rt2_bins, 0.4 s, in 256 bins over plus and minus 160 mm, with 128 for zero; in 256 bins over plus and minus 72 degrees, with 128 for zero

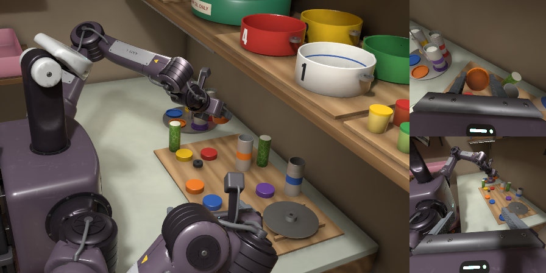R 254 -322 327, 21 91 -36, 98 -22 0, 110. L 599 274 163, 74 33 -58, 46 -89 7, 53. Base. Camera -40 -868 827, 40 77 -50, 90 -43 5

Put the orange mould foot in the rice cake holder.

0 128 128 128 128 128 128 0 92 204 120 128 130 147 153 128 128 128
